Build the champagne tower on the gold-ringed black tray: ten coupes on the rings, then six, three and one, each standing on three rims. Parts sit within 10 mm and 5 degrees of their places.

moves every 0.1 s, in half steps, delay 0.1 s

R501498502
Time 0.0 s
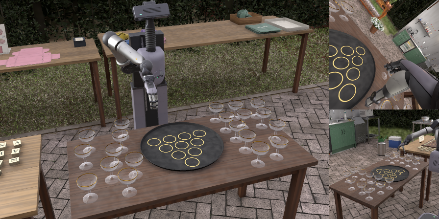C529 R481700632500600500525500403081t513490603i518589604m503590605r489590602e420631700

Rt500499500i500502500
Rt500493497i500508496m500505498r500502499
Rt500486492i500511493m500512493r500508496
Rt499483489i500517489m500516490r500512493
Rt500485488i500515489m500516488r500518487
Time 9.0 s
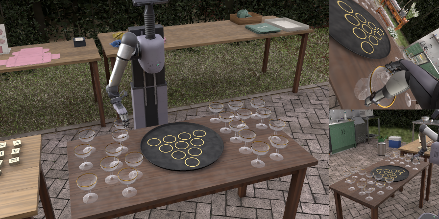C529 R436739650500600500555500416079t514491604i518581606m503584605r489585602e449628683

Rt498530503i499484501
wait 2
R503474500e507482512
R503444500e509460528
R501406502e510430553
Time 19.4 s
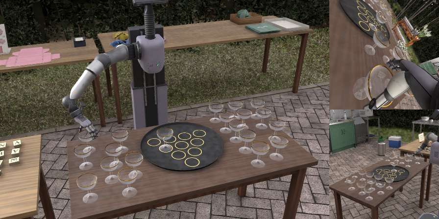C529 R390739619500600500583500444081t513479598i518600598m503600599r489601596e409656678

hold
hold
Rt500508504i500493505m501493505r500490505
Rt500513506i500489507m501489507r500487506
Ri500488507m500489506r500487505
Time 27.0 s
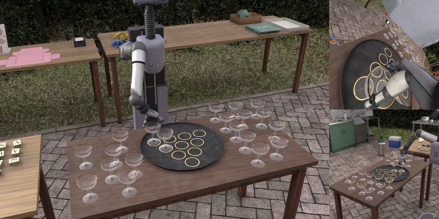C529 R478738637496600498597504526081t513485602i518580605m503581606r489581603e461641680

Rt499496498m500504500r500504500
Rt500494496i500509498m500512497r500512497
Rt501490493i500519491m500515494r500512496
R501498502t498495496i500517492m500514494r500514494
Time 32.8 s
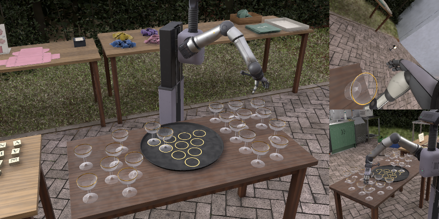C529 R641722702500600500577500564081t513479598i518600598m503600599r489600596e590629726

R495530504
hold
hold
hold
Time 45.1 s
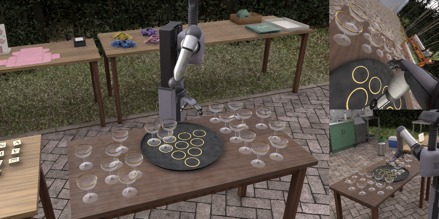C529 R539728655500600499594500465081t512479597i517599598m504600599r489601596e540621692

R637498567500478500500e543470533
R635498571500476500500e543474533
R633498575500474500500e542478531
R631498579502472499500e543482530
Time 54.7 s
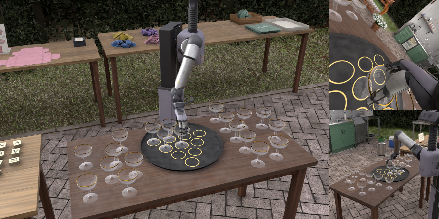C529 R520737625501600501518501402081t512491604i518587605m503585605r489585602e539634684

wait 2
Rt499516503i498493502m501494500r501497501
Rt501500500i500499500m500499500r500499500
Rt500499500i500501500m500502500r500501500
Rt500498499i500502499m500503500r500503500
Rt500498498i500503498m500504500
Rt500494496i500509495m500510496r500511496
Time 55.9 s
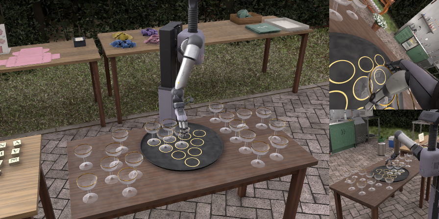C529 R520737625501600501518501402081t513478596i517599600m503598600r489597598e539634684

Rt497501501i500499501
Rt500501500i500498502
R504482505500498500500
R507454510500494500500i500499500
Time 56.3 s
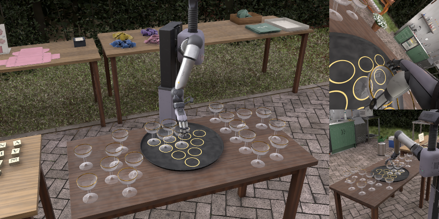C529 R520737625501600501518501402081t511479598i518600598m503600599r489600595e539634684

R518440524498486501500
R532446541498474501500
R542466558498462501500
R551482567500454500500
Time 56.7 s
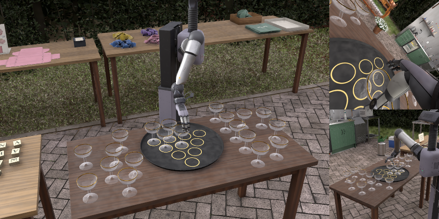C529 R524729629500600500527500404081t512479598i518600598m503600599r489600595e542627688

R554492570500452500500
R555496571500450500500
R556498573500450500500e507482515
R555498571500450500500
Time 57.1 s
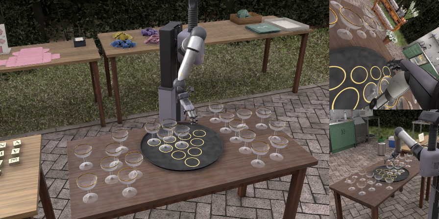C529 R532728640500600500552500415081t512479598i518600598m503600599r489600595e545623691

R554498570500450500500
R552498568500450500500
R551498567502450499500
R551498567502450499500
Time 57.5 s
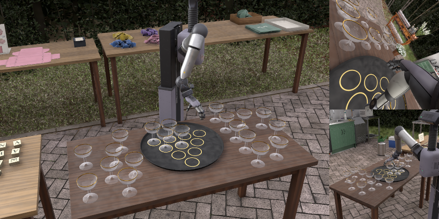C529 R541728651499600499574500433081t512479598i518600598m503600599r489600595e547621694

R550498565502450499500
R547498565500450500500
R547498562500450500500
R547500562500450500500
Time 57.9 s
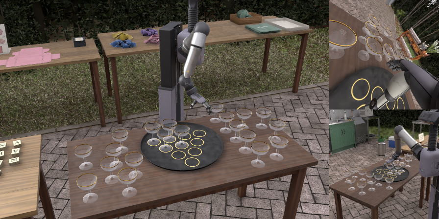C529 R549728661500600500590500456081t512479598i518600598m503600599r489600595e550619696

R546500560500450500500
R543500560502450499500
R543498560502450499500e514494512
R542498558500450500500
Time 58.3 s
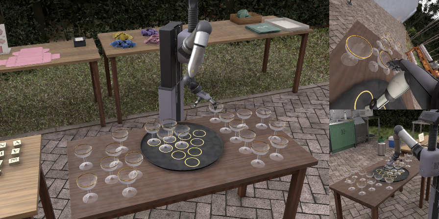C529 R556728671500600500599500483081t512479598i518600598m503600599r489600595e553618698

R544498557500450500500
R541498554500450500500
R541498554500450500500
R541498554500450500500
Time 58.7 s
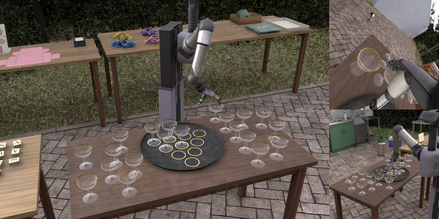C529 R562728679500600500600500508081t512479598i518600598m503600599r489600595e556617700

R540498555500450500500
R539498554500450500500
R536498550502452499500
R534500544502456499500
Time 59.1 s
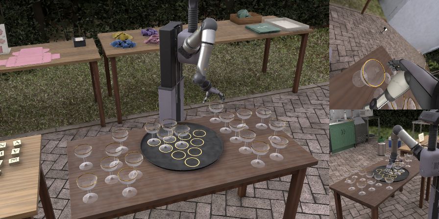C529 R570728688500600499592500539081t512479598i518600598m503600599r489600595e562617704

R527500535500466500500
R517500522500478500500
hold
R501498504
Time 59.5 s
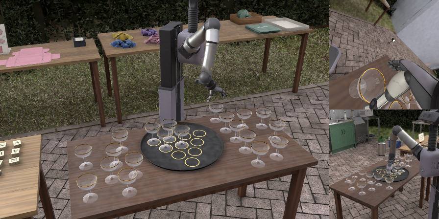C529 R574728693500600500583500555081t512479598i518600598m503600599r489600595e566617706

hold
hold
R501510502e493506488
R501524502
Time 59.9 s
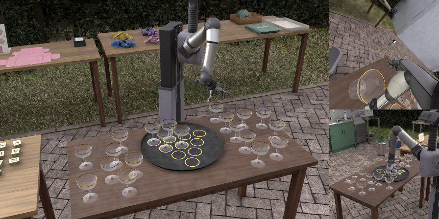C529 R574728693500600500583500556081t512479598i518600598m503600599r489600595e566617706

R500540503
R500548500
R498546501
R500540503
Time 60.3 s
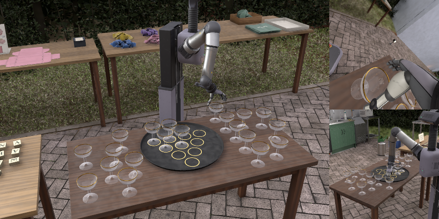C529 R574735693500600500583500556081t512479598i518600598m503600599r489600595e565622701

R500524503
hold
hold
R501500502
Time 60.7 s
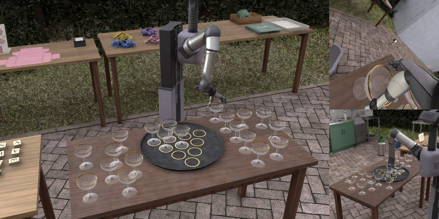C529 R574739693500600500583500556081t512479598i518600598m503600599r489600595e565625698

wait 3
Rt500502501i500496503m500495503r500498502
Rt500511506i500489507m500488506r500490507
Ri500488507m500488506r500490506
Ri500485505m500488503r500488504
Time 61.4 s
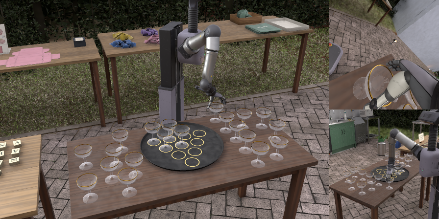C529 R574739693500600500583500556081t512484601i518594602m503593603r489596599e565625698

Rt501502501i500486502m500489501r500487501
Ri500501499m500488500r500488501
Rt500503501i500501500m500500501r500493500
Rt499517505i500495502m500500501r500498500
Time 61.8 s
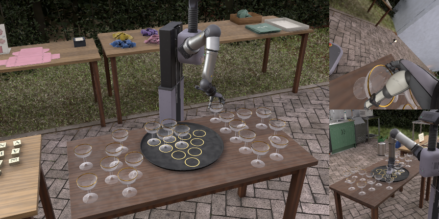C529 R574738693500600500583500556081t513485601i518585604m503582605r489582602e565625698

Rt499529505i499484503m500497500r501498500
Rt499535504i499480502m501492499r501495501
Ri499482502m501491500
hold
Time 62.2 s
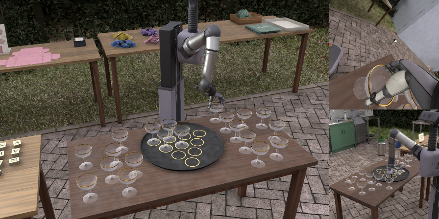C529 R574738693500600500583500556081t513489603i518583605m503584605r489583602e565625699

Ri499484502
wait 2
R500476503
R500448503
R501412502
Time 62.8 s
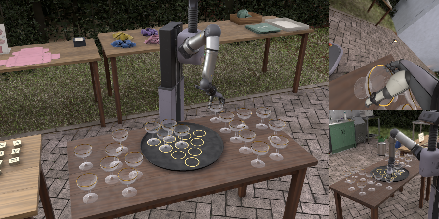C529 R574736693500600500583500556081t513490603i518583605m503584606r489584602e565622701

R500386503
R500370503500502500500e489420594
R497370500e483426596
R490390493500508500500
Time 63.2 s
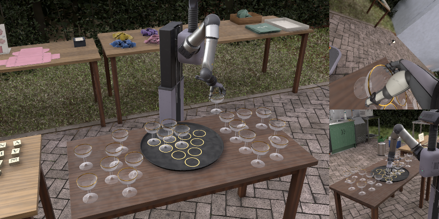C529 R574717693500600500583500555081t513490603i518583605m503584606r489584602e564610715

R478416484501514502500
R463446468501524502500
R450470455500534500500
R437486445500540500500
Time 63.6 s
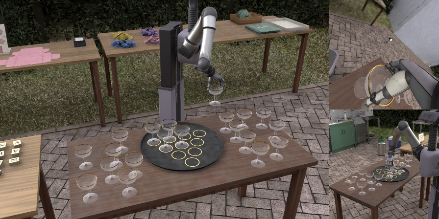C529 R570706690500600500588500548081t513490603i518583605m503584606r489584602e562605721

R429494441500546500500t499531503m501490500
R426496436500546500500
R423498433498548501500e462510456
R418498429498548501500
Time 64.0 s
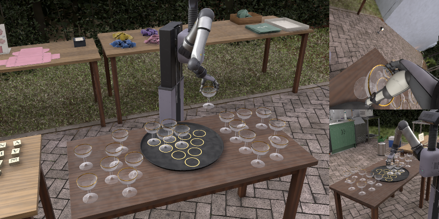C529 R557705678500600501598500521081t512490603i518583605m503584606r489584602e556606714

R416500426498548501500
R413508426498546501500
R414520425500544500500
R417544428500540500500
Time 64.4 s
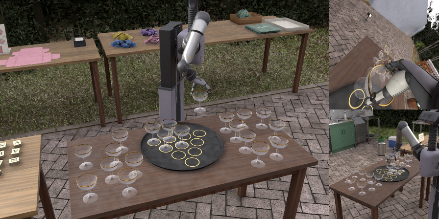C529 R545706667500600500600500498081t512490603i519583605m503584606r489584602e551608708

R419566431500538500500e439554423
R422584434498534501500e434564424
R427592438498532501500e432570428
R442590451498526501500t498530503i498484502r502493501e441570439
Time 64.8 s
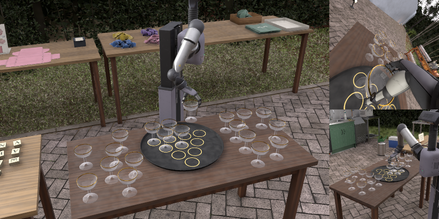C529 R530719654501600501597500475081t512490603i519583605m503584606r489584602e539619693

R458580464498518501500e452562454
R477554480498510501500
hold
R499508498
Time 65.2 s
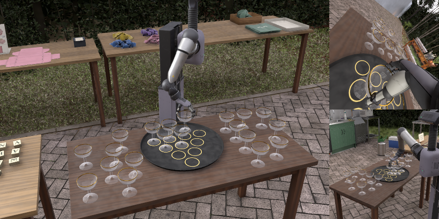C529 R524729649500600500594500467081t512490603i518583605m503584606r489584602e532627687

hold
hold
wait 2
R500510503500500503500
R501524504
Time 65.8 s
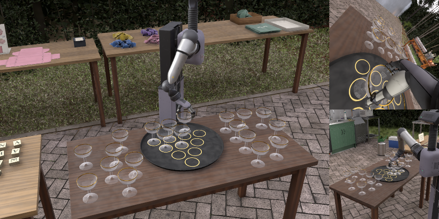C529 R524730649500600500594500467081t512490603i518583605m503584606r489584602e532628687

R501532504
R500532503501500502500
R501526502
R501520502
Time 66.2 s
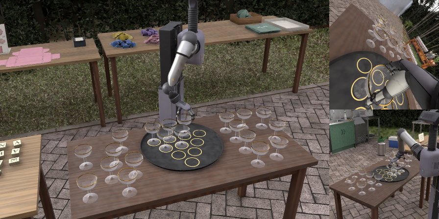C529 R524735650499600500594501467081t512490603i518583605m503584606r489584602e531631685

R501512502
R501506502
R501502502
hold
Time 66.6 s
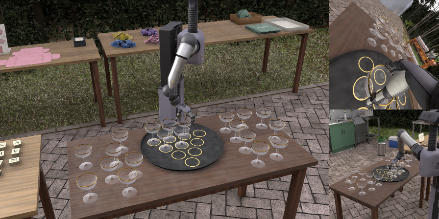C529 R524737650499600501594501467081t512490603i518583605m503584606r489584602e530632684

hold
R501500502t500522504i498488502m501493500r501495501
Rt500507502i499496501m500498500r500498500
Rt500499500i500501500m500501500r500501500
Rt500499500i500502500m500503500r500503500
Rt500499499i500502500m500504500r500503500
Rt500498499i500503499m500505499r500505500
Rt501493496i500512494m500511495r500512495
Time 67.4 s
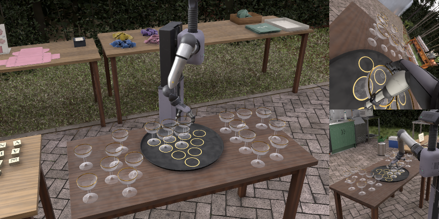C529 R524737650499600501594501467081t512485602i518587605m503586606r489586602e530632684

Rt500490493i500515491m500512494r500513494
Rt499492495i500512493
Rt498497498i500504497m500505497r500505497
Rt498501501
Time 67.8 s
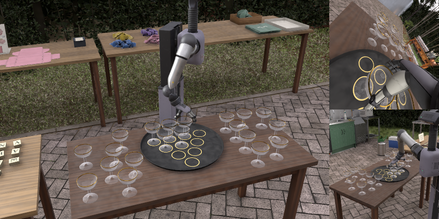C529 R524738650499600501594501467081t512477596i518600598m503598600r489599597e530632684

Rt499502501
Rt502502500
hold
R501494502
R507470502
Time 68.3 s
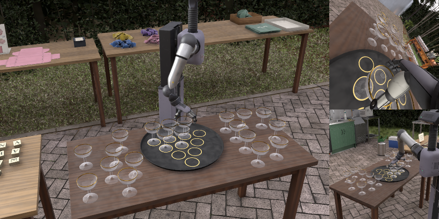C529 R524738650499600501594501467081t512479597i518600597m503600599r489601596e530632684

R518444507
R546440510499498498500e532450528
R576452517e537450532
R605472522499494498500e540458530
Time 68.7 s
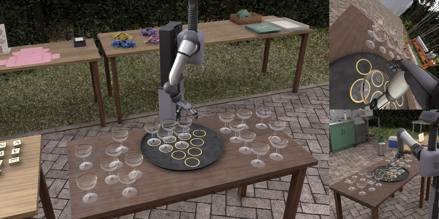C529 R528730650499600500594501467081t513479597i518600597m503600599r489601596e535626688

R623486526500494500500e543466527
R633494529500492500500
R636498529502492499500
R637498531502492499500
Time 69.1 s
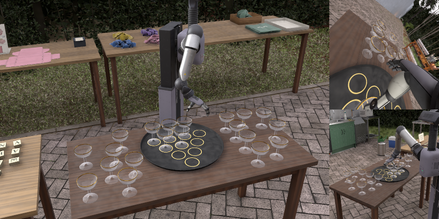C529 R548728654499600500596501470081t513479597i518600597m503600599r489601596e543620693

R639498530499492498500
R639498530499494498500e543492520
R638498528499494498500e542496518
R636498529e546500518
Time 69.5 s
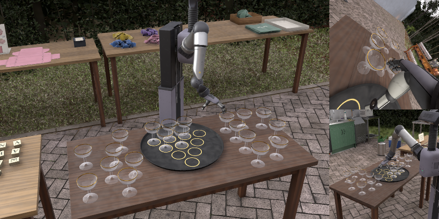C529 R568728658500600500597500474081t513479597i518600597m503600599r489601596e549619695

R638498528500496500500e552504518
R637498531
R639498530
R637498531500502500500
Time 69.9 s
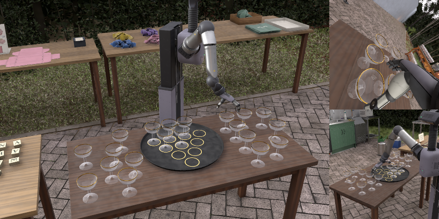C529 R593728663499600500597501476081t513479597i518600597m503600599r489601596e559619700

R638498528
R636498529500504497500
R638498528500506497500
R637496531499508498500
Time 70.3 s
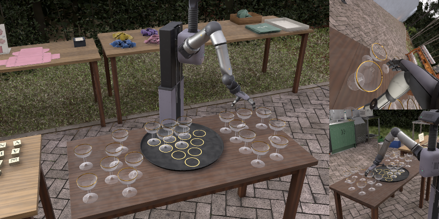C529 R615728667499600500597501475081t513479597i518600597m503600599r489601596e570623704

R636496529499510498500
R628496528499510498500
R611498523499510498500
R576498517
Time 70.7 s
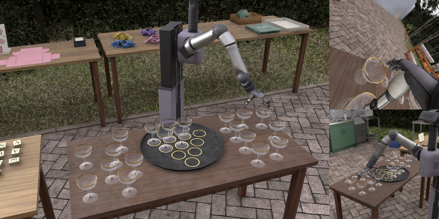C529 R637728671499600500595500470081t513479597i518600597m503600599r489601596e581628710

hold
hold
hold
hold
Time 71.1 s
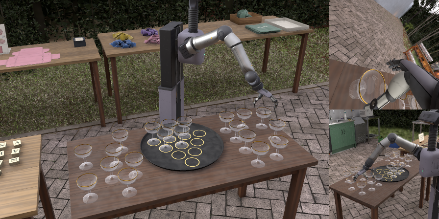C529 R644728673500600500595500468081t513479597i518600597m503600599r489601596e584630712

hold
R500510503
R500522503
R498538501
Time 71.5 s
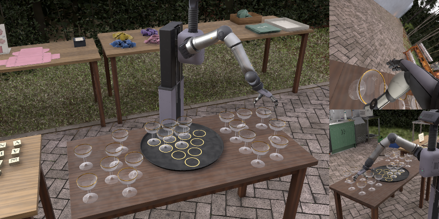C529 R644728673500600500595500468081t513479597i518600597m503600599r489601596e584630712

R498546501
R498546501e502534476
R500540503
R500524503
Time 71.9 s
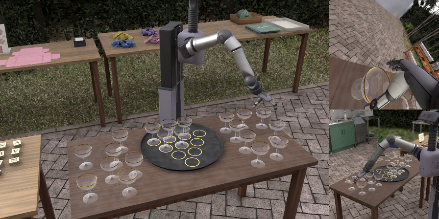C529 R644736673500600500595500468081t513479597i518600597m503600599r489601596e584636708

R500512503500500500500
hold
hold
hold
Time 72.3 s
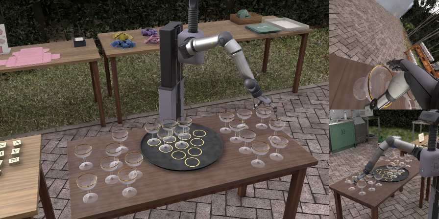C529 R644739673500600500595500468081t513479597i518600597m503600599r489601596e585637708

Rt500502502i500496503m500496503r500496503
Rt500510506i500489507m500488506r500489506
Rt500511506i500488507m500488506r500488506
Ri499486505m500488503r500488504
Rt500503501i499486502m500489501r500490501
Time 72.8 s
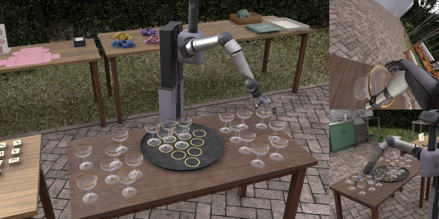C529 R644739673500600500595500468081t513485602i518592603m503591604r489592601e585637708

Ri499500500m500487500r500487500
Rt500506502i500498501m500499501r500494500
Rt500520505i500494502m500499501r500498500
Rt500533505i500483503m500497501r501499500
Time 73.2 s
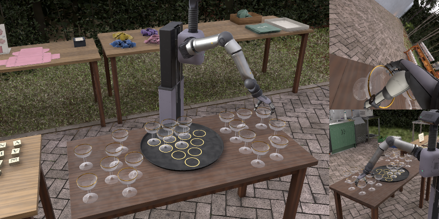C529 R644739673500600500595500468081t513486602i517586605m503583605r489580602e585637708

Rt500534504i500482502m500493500r501495501
Rm501491500
Rt499531503
hold
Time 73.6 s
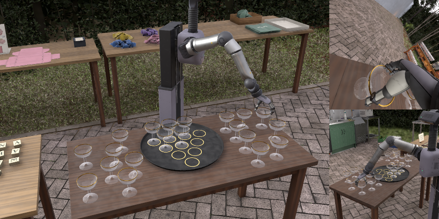C529 R644739673500600500595500468081t513490603i518583605m504584605r489582602e584637708

Ri499484502
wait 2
R500472500
R501442502
R501402502
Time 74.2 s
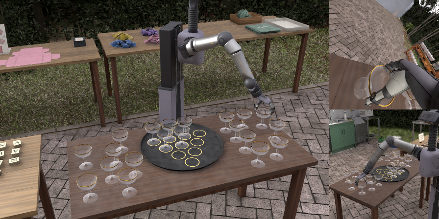C529 R644737673499600500595501468081t513490603i518583605m504584605r489582602e584635708

R500374503
R497362502
R490364500500502500500
R477390493501506502500
